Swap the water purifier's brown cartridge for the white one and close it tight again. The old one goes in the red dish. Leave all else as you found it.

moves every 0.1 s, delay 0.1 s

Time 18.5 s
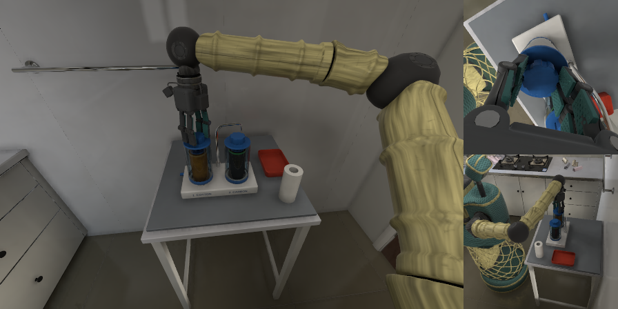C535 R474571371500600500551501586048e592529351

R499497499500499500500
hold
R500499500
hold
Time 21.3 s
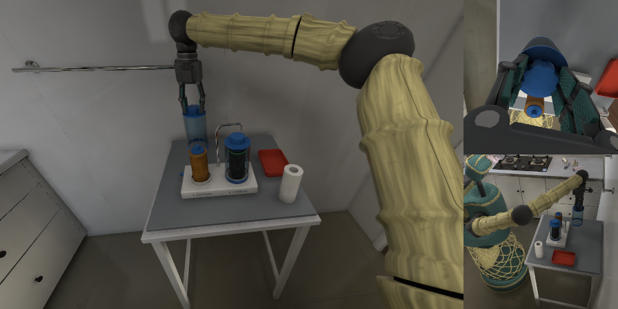C535 R466568408500600500600500501048e572519350

R500534499e504513507
R500523499e503509504
R500515499500500500522e502506503
R500507500e501504502
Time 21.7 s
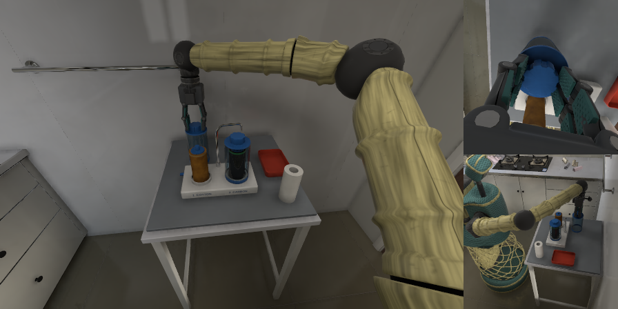C535 R466581408500600500600500502048e573523352

R500502500
hold
hold
hold
R500492500
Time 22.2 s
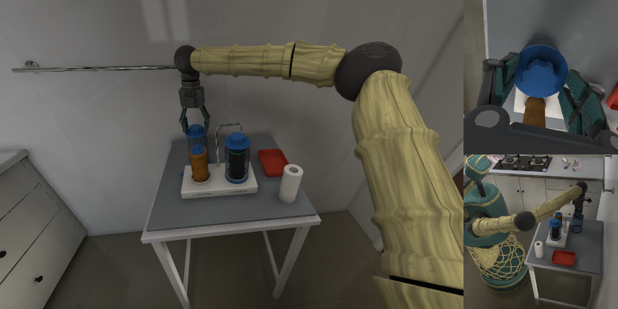C535 R466583408500600500600500502070e573524353

R500483499
R500472495
R502466490e502485492
R504465480e509483489
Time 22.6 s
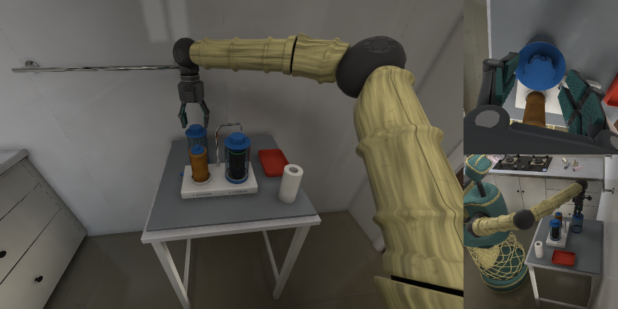C535 R466574406500600500600500502070e573519350

R506471468e515483487
R508482459e520484486
R509492454e524487487
R509500452e524490488
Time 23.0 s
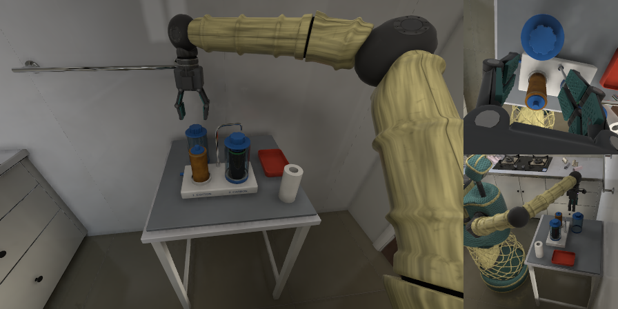C535 R469564395500600500600500502070e579513346

R509507454e523494489
R508517461e518498493
R506524471e514503498
R503524483e508506502
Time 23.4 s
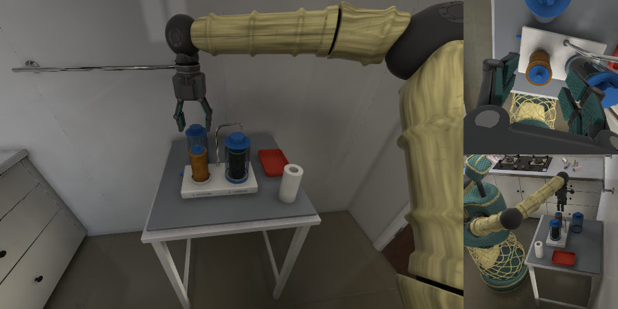C535 R473567376500600501600500502070e589510341

R501519493e503507504
R500511498
R499504499500500500500
hold
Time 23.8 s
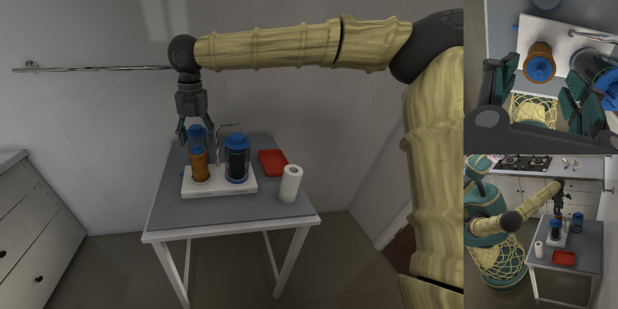C535 R474575371500600500600500502070e591512342

hold
R500499500
hold
hold
hold
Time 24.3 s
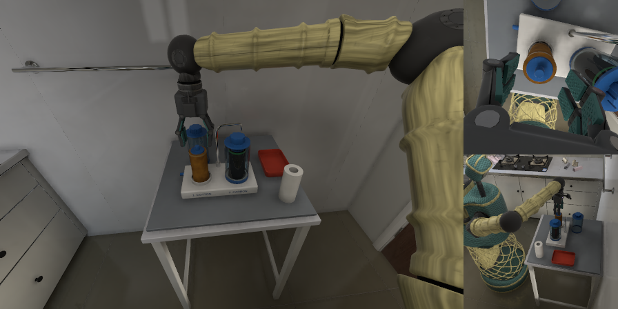C535 R474575371500600500600500502070e591512342

R499500501
hold
R500499500
hold
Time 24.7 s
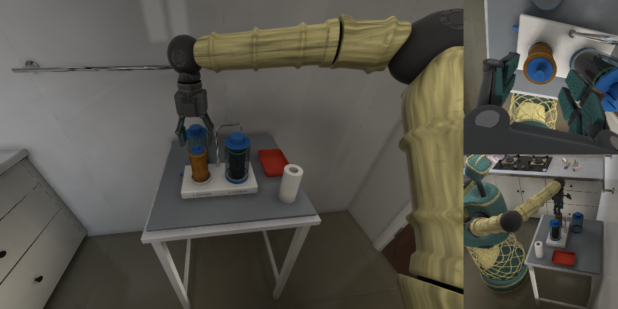C535 R474575371500600500600500502070e591512342

R500503499
R500511500
R500519500
R500526500e500511507
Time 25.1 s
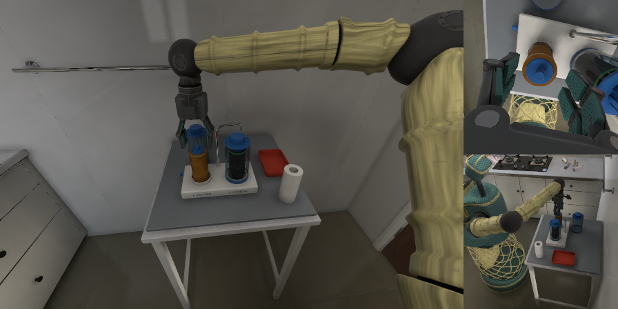C535 R474579371500600500600500502070e591513343

R500526500e500512507
R500521500e500509505
R500512499
R499504499
